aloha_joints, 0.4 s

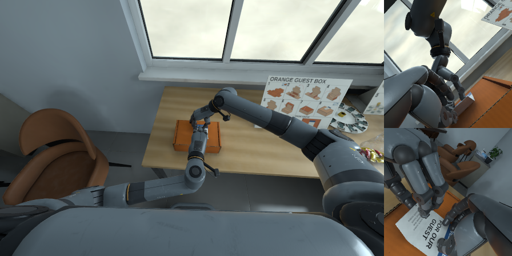R joints 47 44 -56 98 87 -60 -39, 528 -32 875, -4 1 -100, 1 100 1, 24, tips 19 28 123, 25 68 124, 6 69 123, -15 70 121. L joints 14 27 -75 106 -62 -72 88, 454 -33 897, 70 2 -72, -71 14 -69, 19, tips 16 -28 123, 25 -63 125, 6 -63 125, -13 -41 66. Torso joints 690. Base. Head 1 55. Camera 122 2 1434, 58 1 -82, 2 -100 0
[0.250, 0.474, -1.304, 1.855, -1.082, -1.262, 1.531, 0.20, 0.016, -0.028, 0.123, 0.025, -0.063, 0.125, 0.006, -0.063, 0.125, -0.013, -0.041, 0.066, 0.820, 0.768, -0.975, 1.718, 1.520, -1.052, -0.674, 0.25, 0.019, 0.028, 0.123, 0.025, 0.068, 0.124, 0.006, 0.069, 0.123, -0.015, 0.070, 0.121, 0.690, 0.000, 0.000, 0.000, 0.024, 0.954]

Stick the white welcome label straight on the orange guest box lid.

[0.241, 0.474, -1.309, 1.872, -1.085, -1.270, 1.520, 0.16, 0.016, -0.031, 0.122, 0.025, -0.063, 0.125, 0.006, -0.063, 0.125, -0.013, -0.041, 0.066, 0.815, 0.761, -0.983, 1.697, 1.517, -1.048, -0.687, 0.29, 0.017, 0.025, 0.123, 0.025, 0.069, 0.124, 0.006, 0.070, 0.125, -0.015, 0.070, 0.121, 0.689, 0.000, 0.000, 0.000, 0.025, 0.954]
